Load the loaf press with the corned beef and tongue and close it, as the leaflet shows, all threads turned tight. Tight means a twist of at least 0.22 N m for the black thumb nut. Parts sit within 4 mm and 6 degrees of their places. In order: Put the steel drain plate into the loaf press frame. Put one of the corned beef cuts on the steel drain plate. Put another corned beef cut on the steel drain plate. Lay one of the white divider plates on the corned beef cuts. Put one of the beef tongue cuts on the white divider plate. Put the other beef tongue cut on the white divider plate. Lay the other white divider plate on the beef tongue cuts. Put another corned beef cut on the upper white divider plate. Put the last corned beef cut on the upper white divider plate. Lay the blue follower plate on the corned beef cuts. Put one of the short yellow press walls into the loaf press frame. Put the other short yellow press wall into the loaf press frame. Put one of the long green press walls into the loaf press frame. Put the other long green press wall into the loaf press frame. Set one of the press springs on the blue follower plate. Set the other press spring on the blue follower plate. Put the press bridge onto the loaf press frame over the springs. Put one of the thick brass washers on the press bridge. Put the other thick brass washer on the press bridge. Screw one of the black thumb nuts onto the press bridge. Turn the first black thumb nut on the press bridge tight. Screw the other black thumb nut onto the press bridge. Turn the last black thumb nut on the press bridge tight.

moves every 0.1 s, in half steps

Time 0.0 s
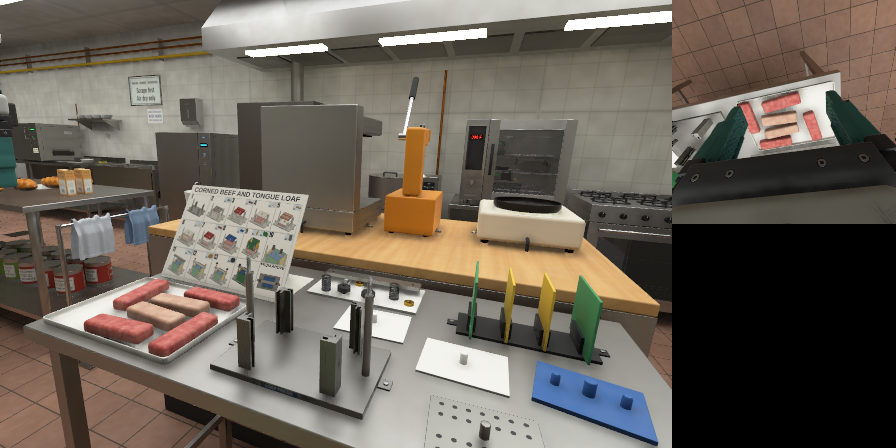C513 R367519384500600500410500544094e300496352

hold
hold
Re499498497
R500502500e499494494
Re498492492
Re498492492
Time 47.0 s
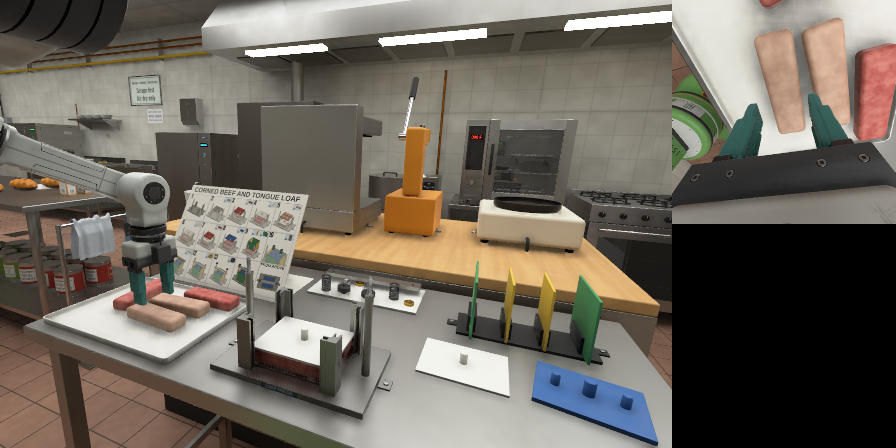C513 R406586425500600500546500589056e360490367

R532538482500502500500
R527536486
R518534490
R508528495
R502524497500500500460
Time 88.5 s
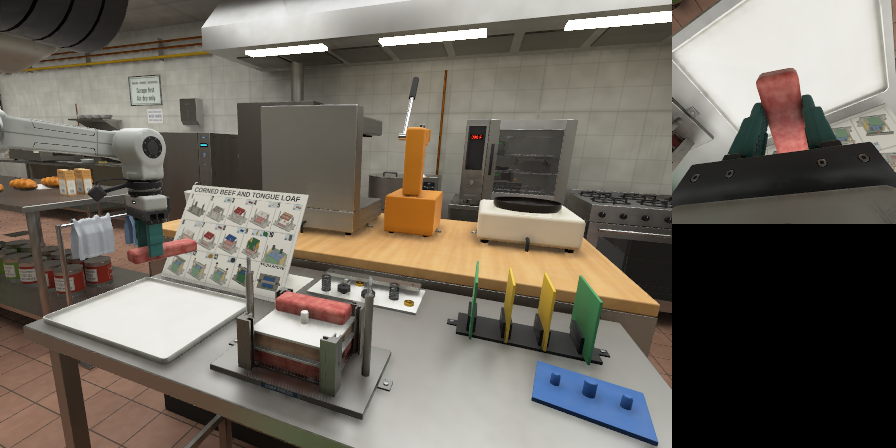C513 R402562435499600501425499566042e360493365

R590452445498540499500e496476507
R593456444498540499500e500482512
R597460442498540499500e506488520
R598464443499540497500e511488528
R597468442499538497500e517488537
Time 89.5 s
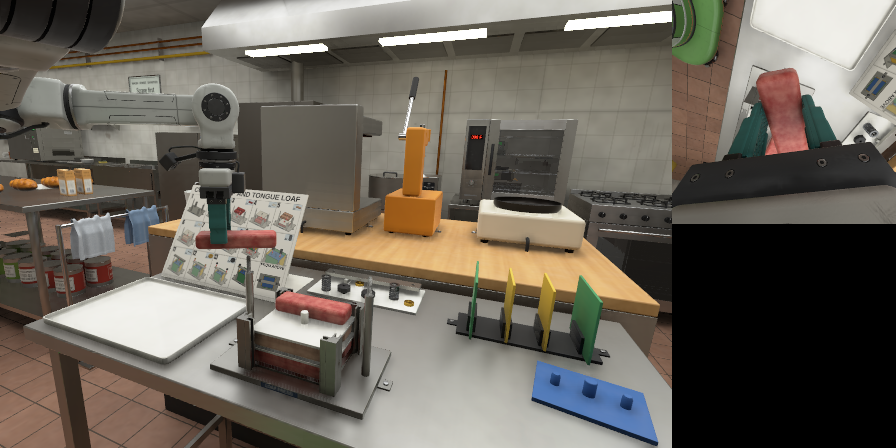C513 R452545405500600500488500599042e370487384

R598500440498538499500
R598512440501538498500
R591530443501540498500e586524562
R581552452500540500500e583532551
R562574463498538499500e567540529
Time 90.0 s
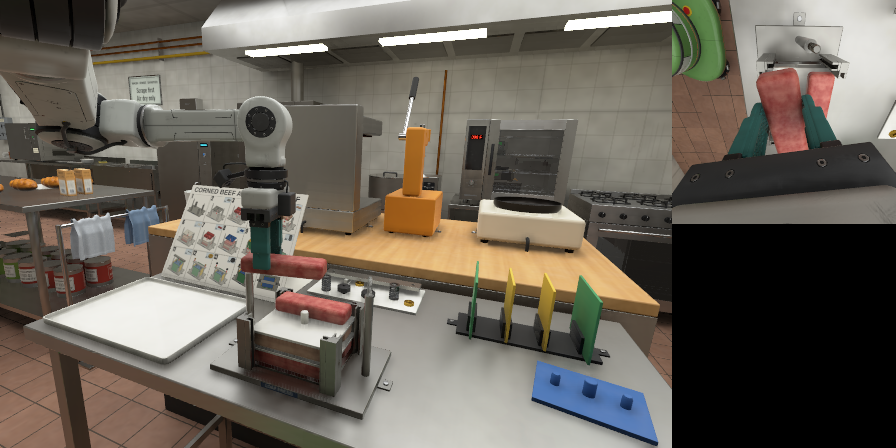C513 R476554391499600500524500597042e392492401

R542586474499534497500e543542510
R520574487501526498500
R508552495500516500500
R501526498
hold
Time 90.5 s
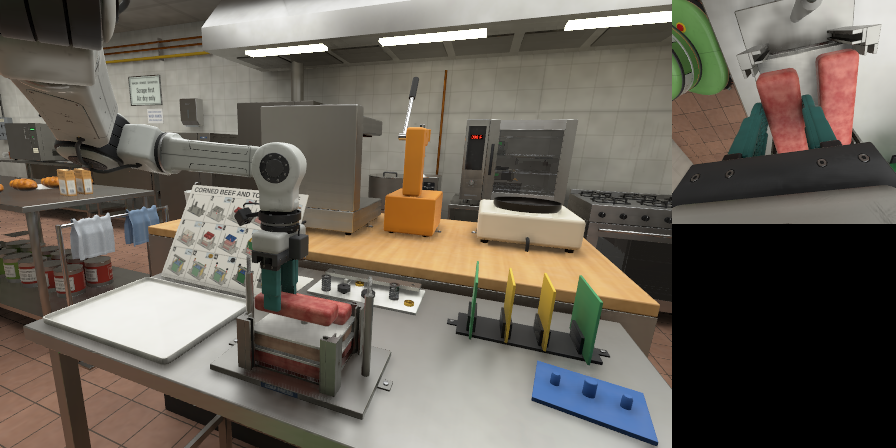C513 R480569388500600500540500592042e399500402

R497498501501500498500
hold
R500498500
hold
R501502498
R501506498
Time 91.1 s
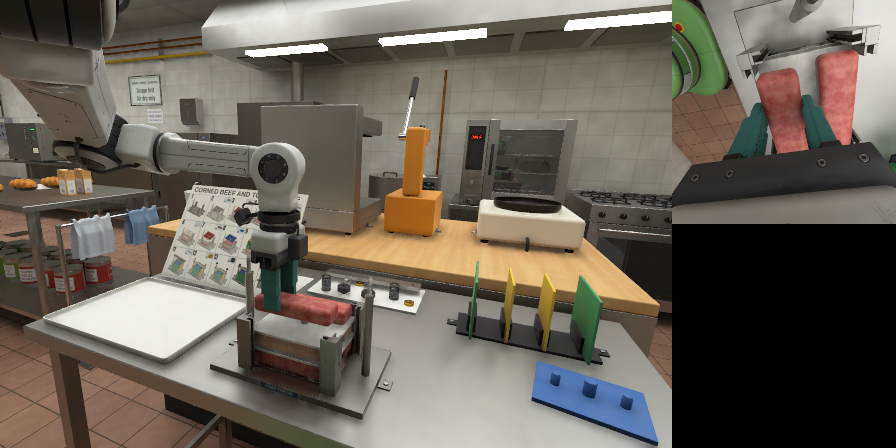C513 R480569388500600500540500592042e399500402

R500510500
R500514500
R500522500
R501528498
R501524498
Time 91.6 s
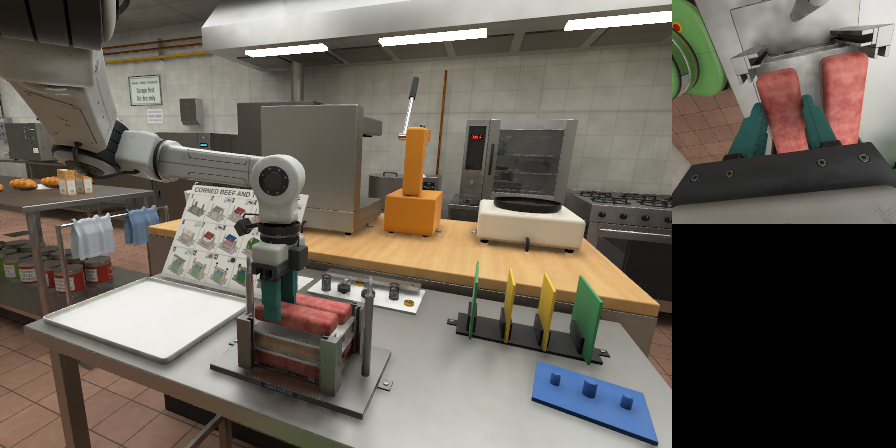C513 R480574388500600500540500592042e399503401

R500516500
R498508499
hold
R500498500
hold
R500500500500500500514
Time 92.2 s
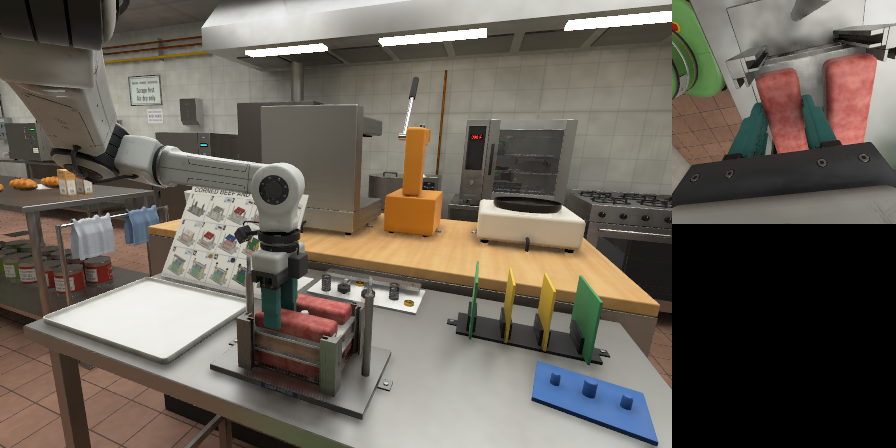C513 R480577388500600500540500592042e399504400

hold
hold
hold
R500498500
hold
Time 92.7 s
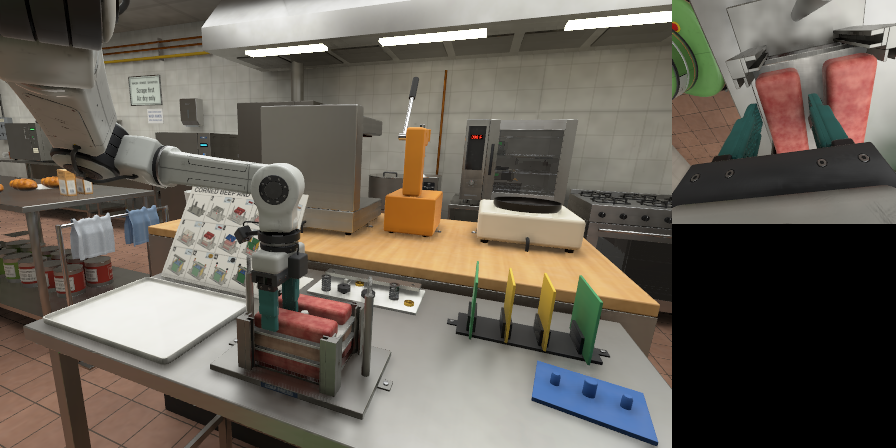C513 R480577388500600500540500592056e399504400

R500496500
R500478500
R500454500
R500430500
R500416500
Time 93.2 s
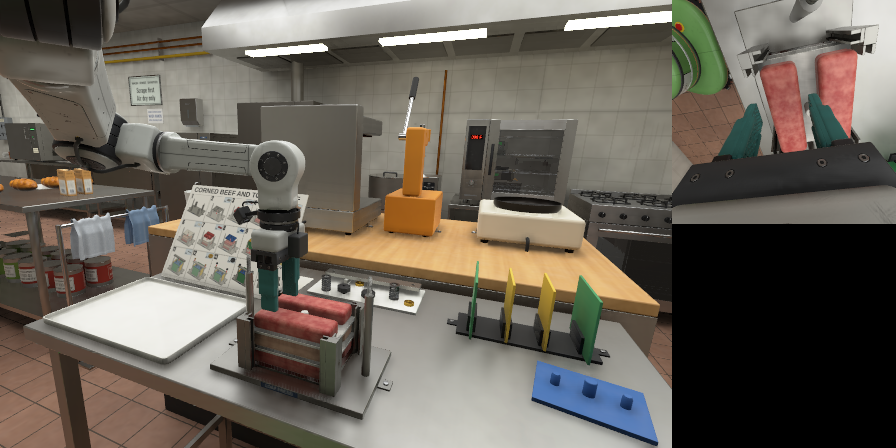C513 R480566388500600500540499592056e399500402

R500410500
R499412497
R501428498
R500448500
R500472500
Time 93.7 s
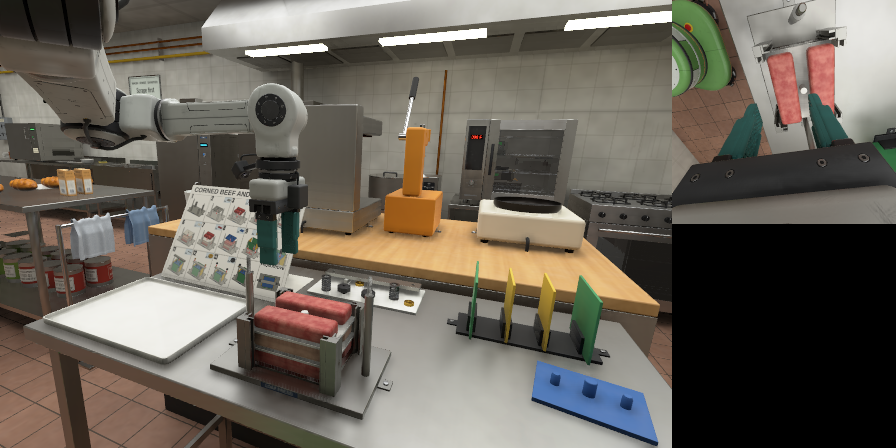C513 R480547388501600501540499592056e399491406

R500490500
hold
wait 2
B501499500
B504494497
B511483491
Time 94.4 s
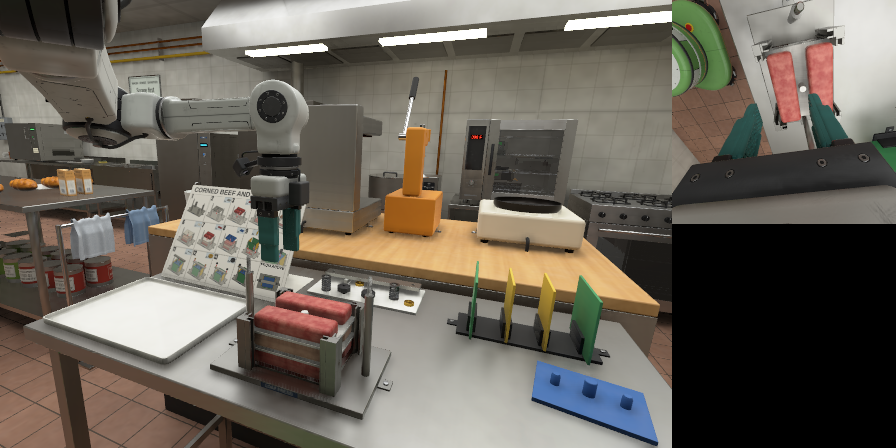C513 R481547388501600500540499592056e401490406

B518472485
B524462480
B528455477
B530451475
B531450474
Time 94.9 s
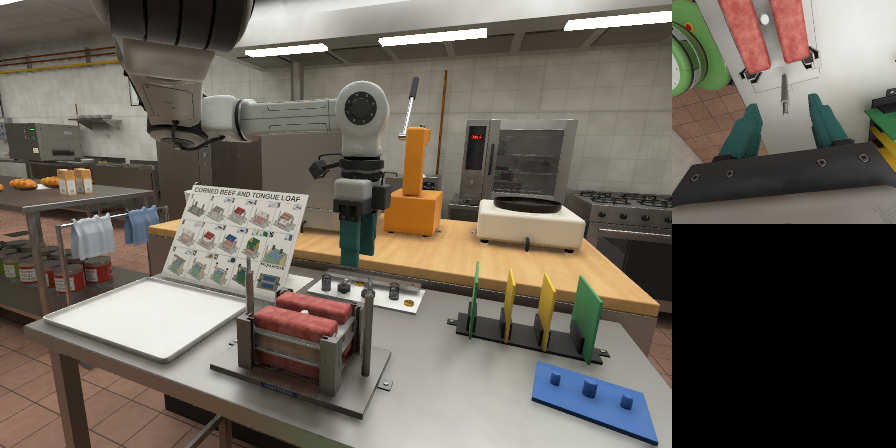C513 R517547384500600500547500588056e438490408

B530452475
B527457477
B522465481
B516475487
B508487493
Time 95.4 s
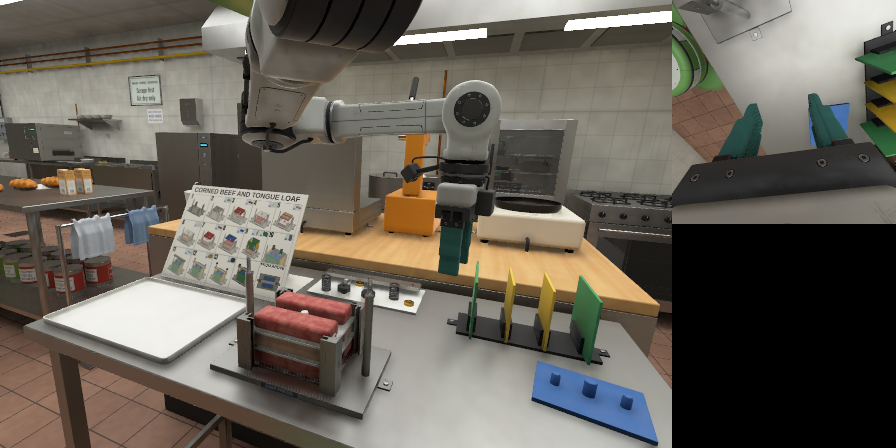C513 R551547377500600500554500584056e474490407

hold
hold
hold
hold
hold
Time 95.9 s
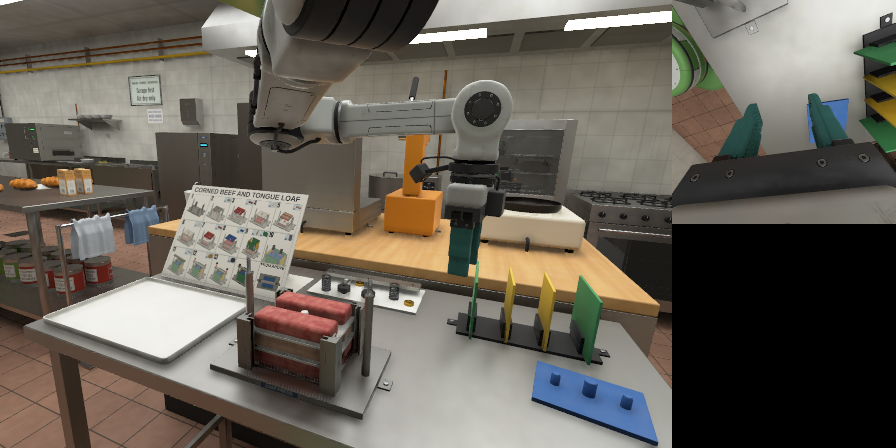C513 R553547376500600500554500584056e476490407

hold
hold
R517510499500490500476
R537520497500478500500
R553530495500468500500
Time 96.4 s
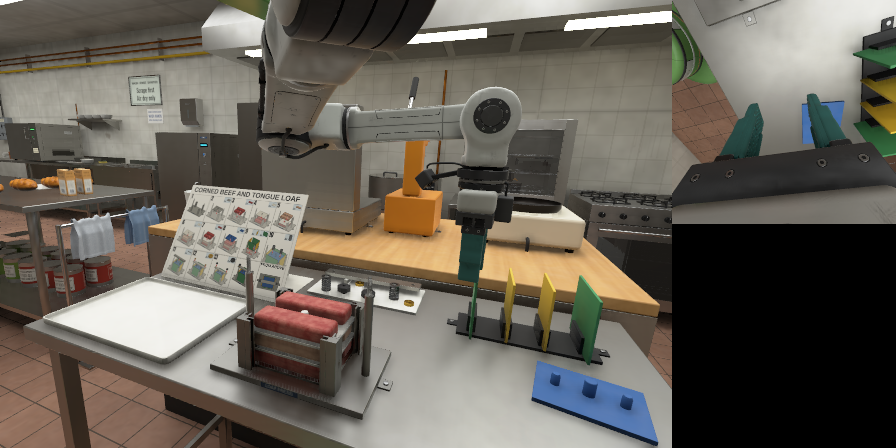C513 R558550376500600500545500589049e480492408

R558534493500464500500
R561534493500462500500
R562534494500462500500
R561534496500462500500
R561534496501462498500
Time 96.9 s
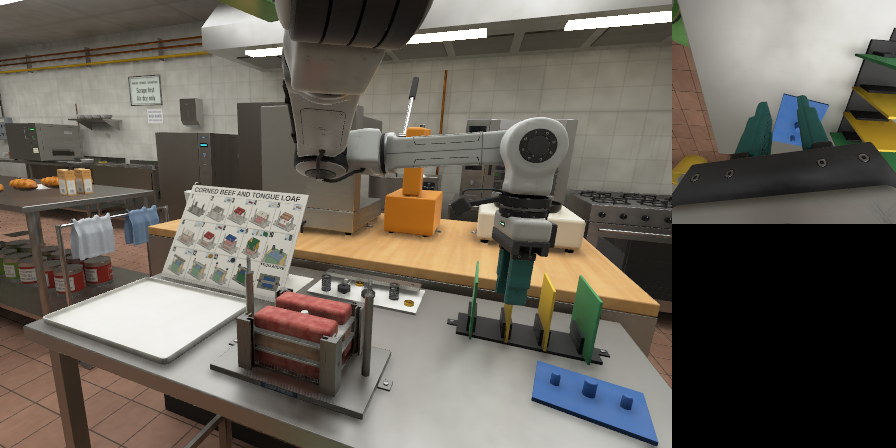C513 R574559375500600500511500599032e496503407

R561534496501462498500
R562536494500462500500
R561536493500462500500e556528485
R560536494501462498500e554524484
R560536494501462498500
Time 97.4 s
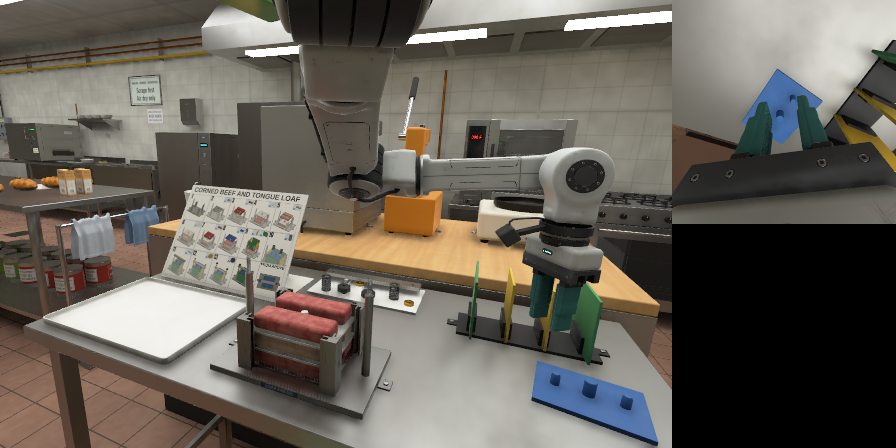C513 R590569373500600500476500597032e512511403

R560538494500462500500
R560538494500462500500
R558540493501462498500
R555544494501464498500
R550546495501464498500
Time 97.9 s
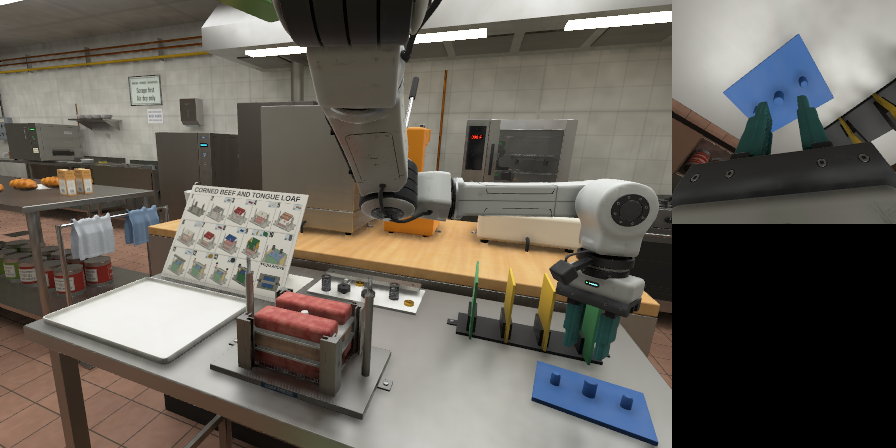C513 R605580372499600500444500583032e525518396

R539542498501468498500
R524536499501476498500
R512520500501486498500
hold
hold
hold
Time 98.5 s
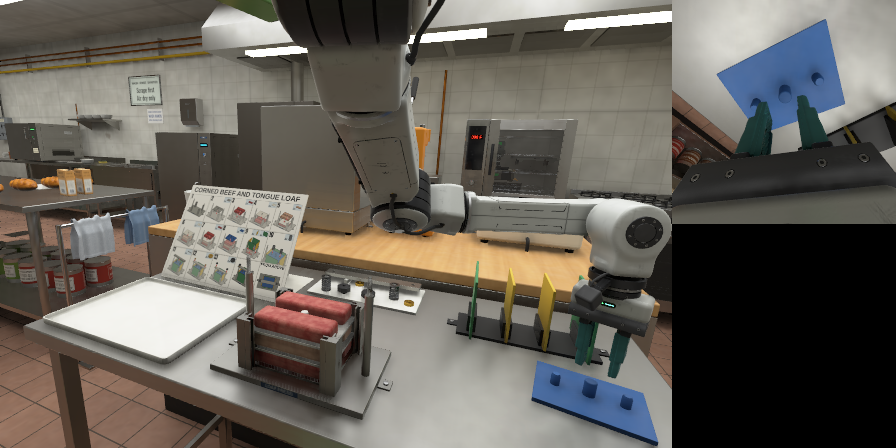C513 R610586371500600501432500574032e530522392

R497516501e498500499
R497532501498500499500e496506495
R497538501
R497536501
R498534499
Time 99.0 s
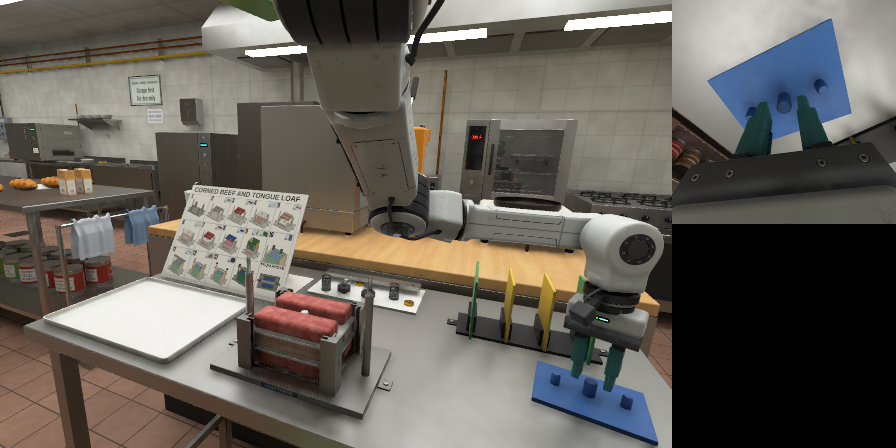C513 R610594372500600500432500574032e529524390

R500530500500500500468
R500518500
hold
hold
hold
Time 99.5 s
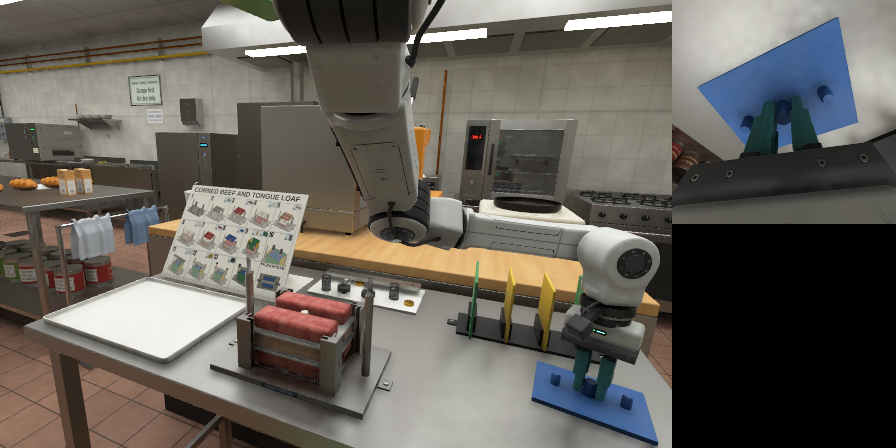C513 R610598372500600500432500574018e529526389

R500500500
hold
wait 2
R500478500
R500454500
R500422500e501470524
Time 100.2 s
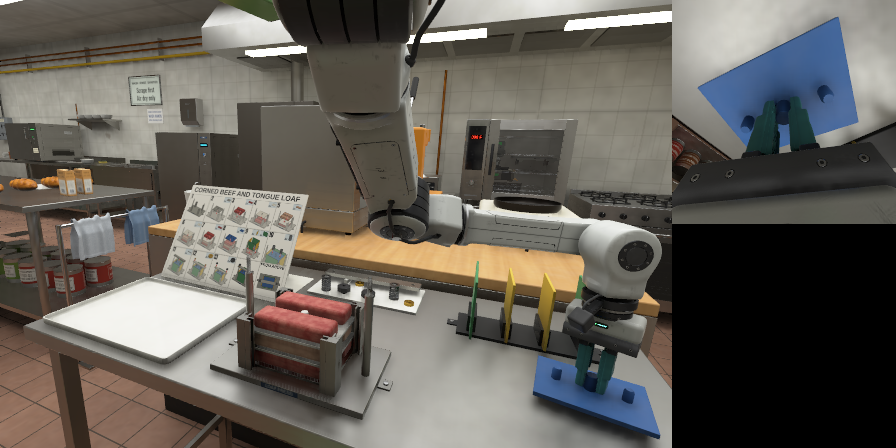C513 R610593372500600500432501574017e529525390

R500402500e504460531
R500390500
R500388500
R497390501
R486396503e502454527
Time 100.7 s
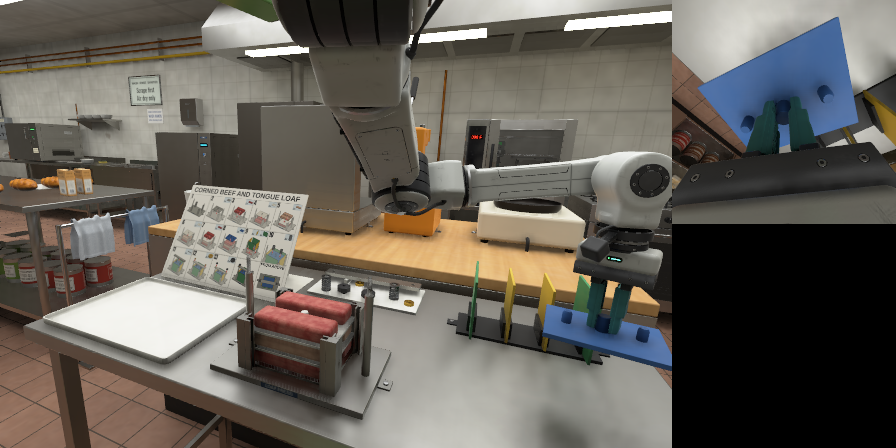C513 R609566372501600500432501574017e530514397

R455416508e471452536
R423438514500496500500e437440548
R401460519e414446544
R392472518499496502500e400468530
R392478518499496502500e395470522
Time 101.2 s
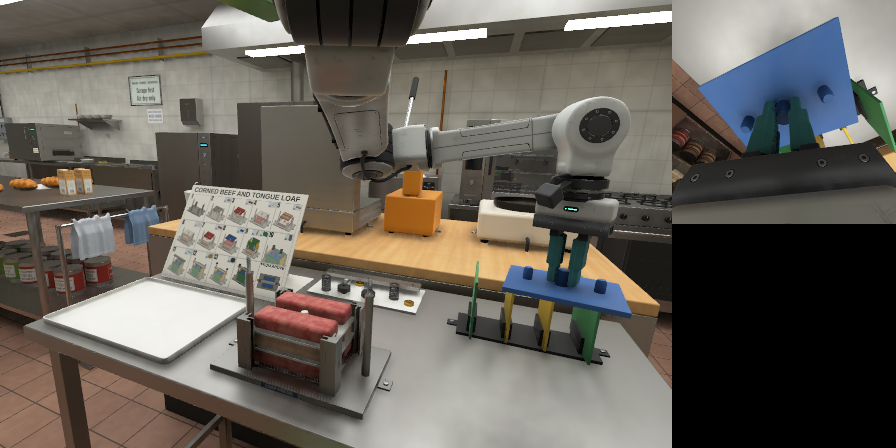C513 R590550375501600500431501572017e513502407

R392480518499496502500e392462518
R391482520499496502500e387468508
R390482519499494502500e382484493
R392482518e378488484
R392482518500496500500e377486474
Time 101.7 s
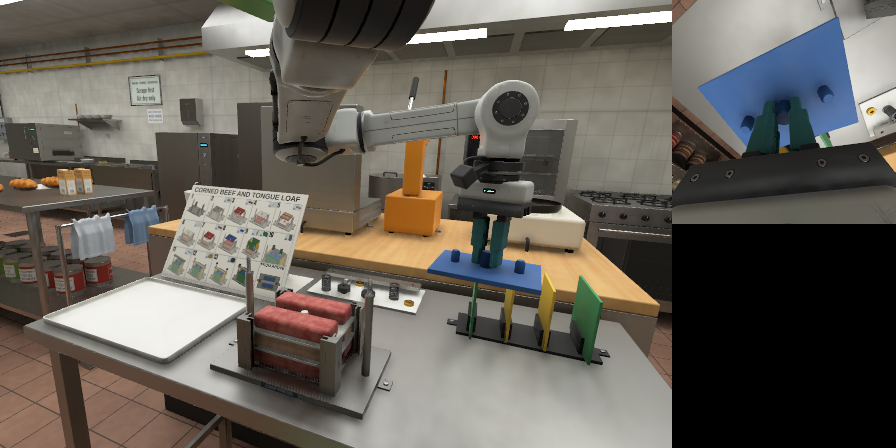C513 R561545380501600500428500569017e483496407

R392482518500496500500e377482464
R392482518499496502500e377480455
R392482518499496502500e377478443
R391482520500494500500e379476430
R392480518
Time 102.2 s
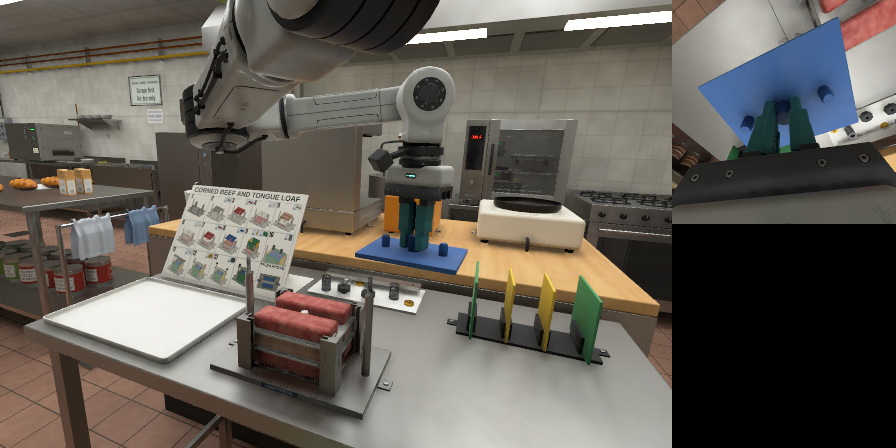C513 R532541386501600500425501566017e450490394

R394482519499496502500
R394486519499496502500
R394492519500496500500
R395510518500496500500
R402534517500494500500e440498395
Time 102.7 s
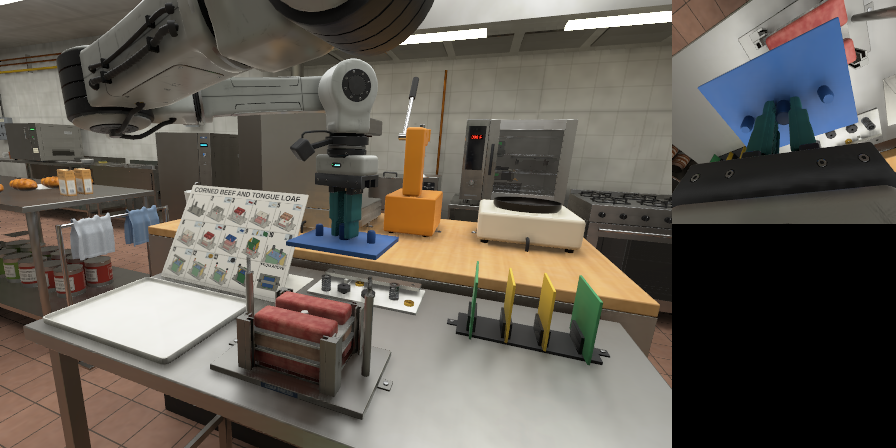C513 R504539391501600500423501564017e425486367

R421562515
R442582511502496501500
R466594505500496500500
R485594502500496500500
R494576501
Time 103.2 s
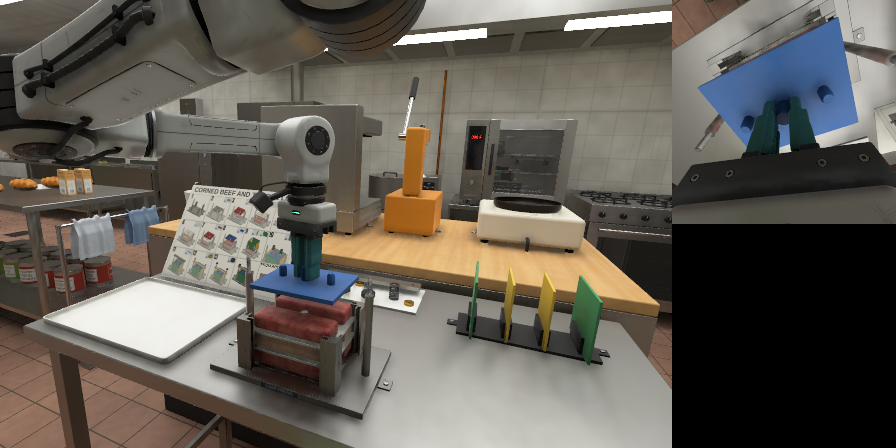C513 R491561393501600499421501561017e420495350

R498552499
R501524498
hold
hold
hold
hold
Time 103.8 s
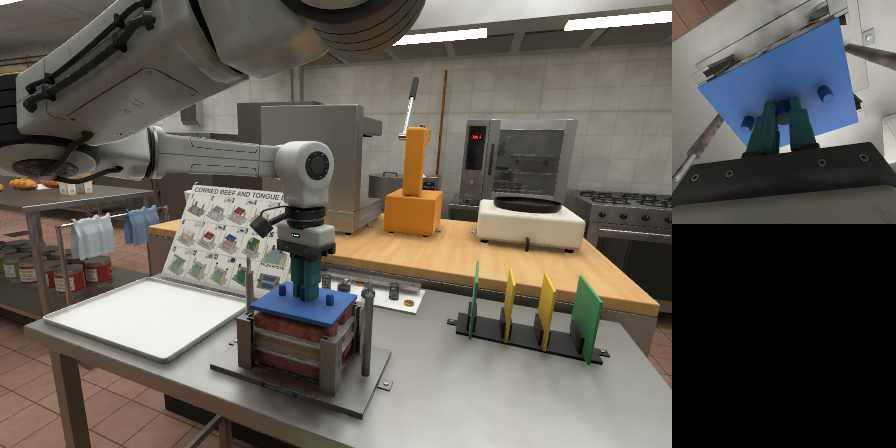C513 R491568393501600500420501560017e421499349

R497504501
R497510501
R497510501500498500500
R500508500
hold
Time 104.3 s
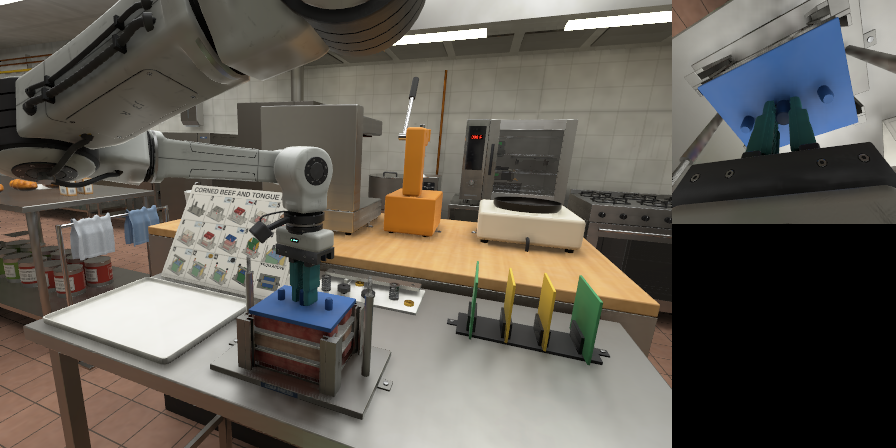C513 R490570393501600500420501560017e421500349

hold
hold
R498500499500500500515
hold
hold
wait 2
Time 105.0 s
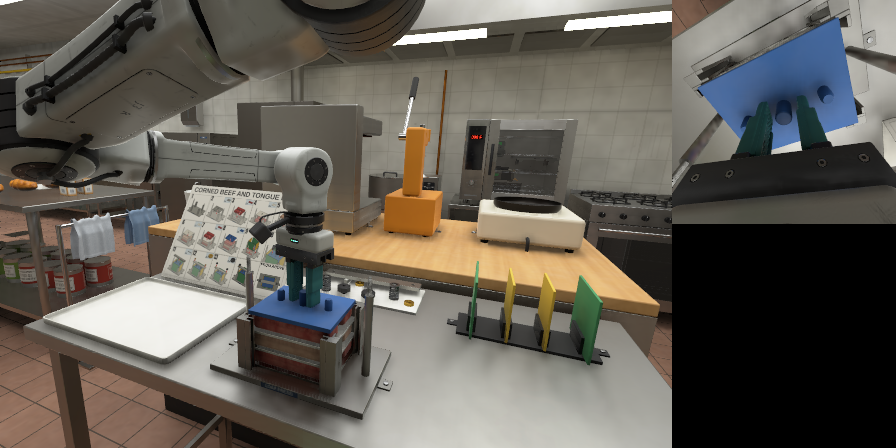C513 R490570393501600500420501560032e421500349

hold
R501496498
R501476498
R506454501500500500488
R527440510500498500500e505474541
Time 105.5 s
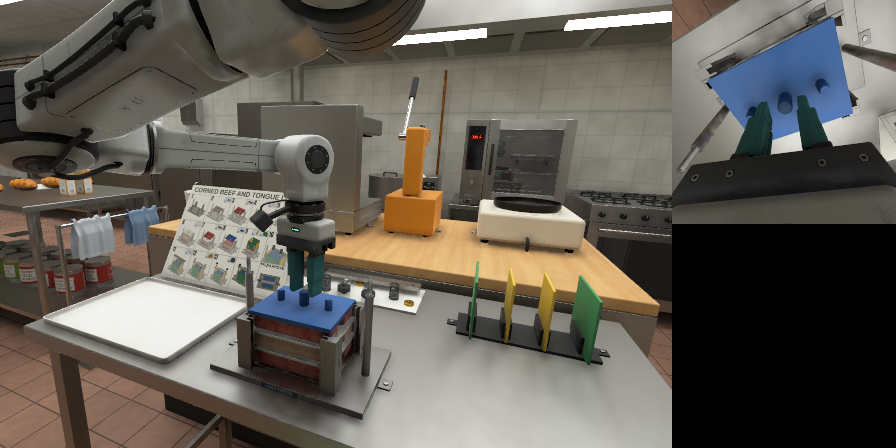C513 R491564393501600500420501560032e420498349

R554438515500496500500
R581452521500496500500
R599472526500494500500
R610484528500492500500
R612488529500492500500
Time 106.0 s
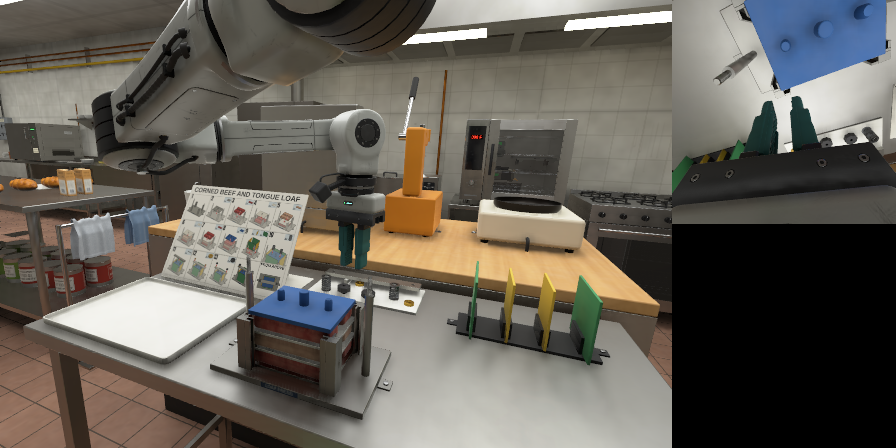C513 R515554400500600500417501555020e433498373

R612490529500494500500
R612492529500494500500e598508589
R612494529500494500500e602504579
R610494528500494500500e604504568
R610496528501492498500e603502558
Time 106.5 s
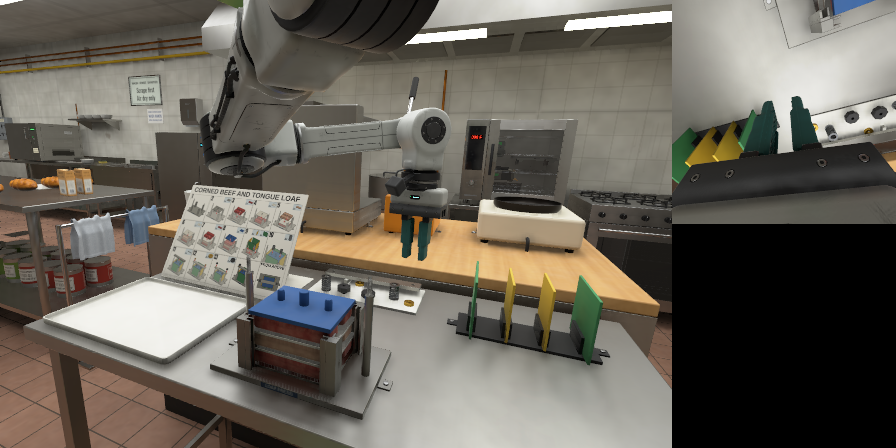C513 R544552407500600499413500550020e460501396

R610496530503492499500
R610498530503494499500
R610498530501494498500
R610500530501492498500
R610504530501492498500e608488522
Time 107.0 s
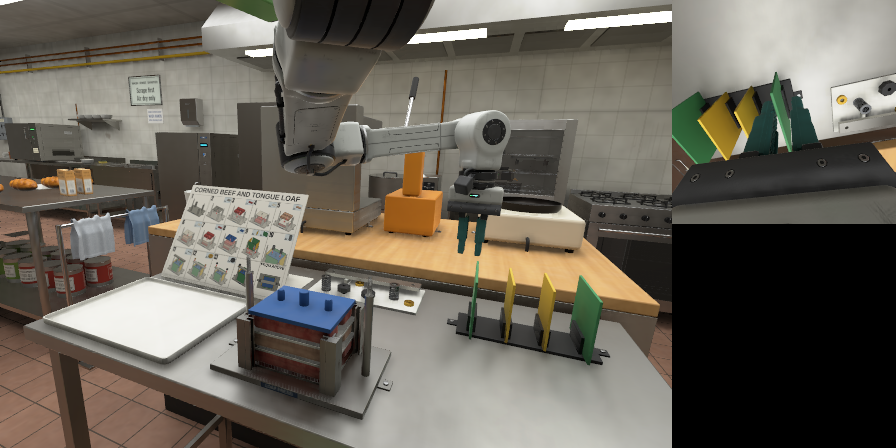C513 R574552415500600499410500544020e489500407

R607508528503494499500e605486516
R598512528503494499500e599488507
R575518523
R546522517501496498500
R520514510501498498500
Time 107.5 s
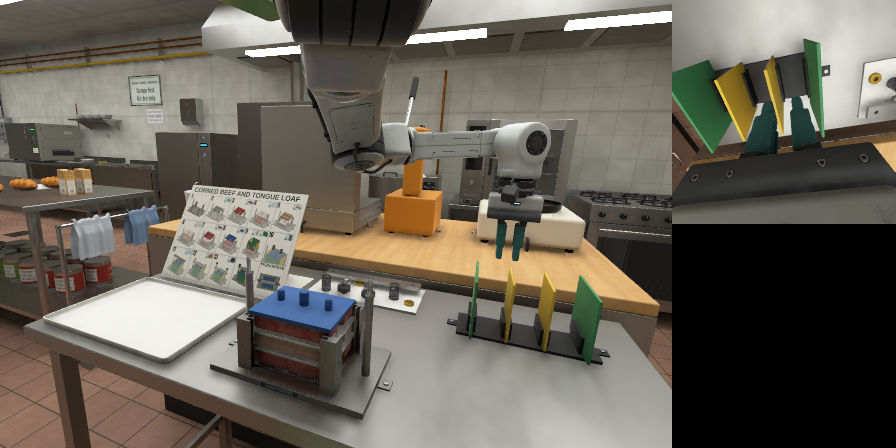C513 R594557420500600499408500540020e512498408

R505504503
hold
hold
R506512499
R514526497
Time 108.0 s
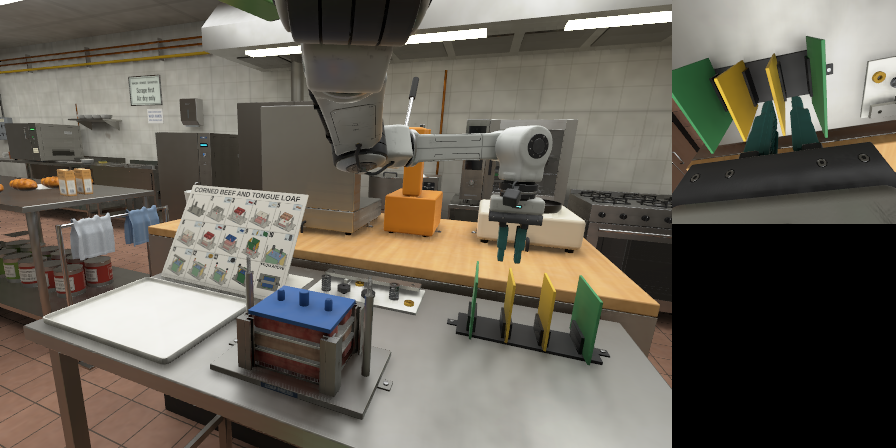C513 R595559420500600500408500540020e513499408

R518536494
R516538493
R510536495
R504532498
R500530500
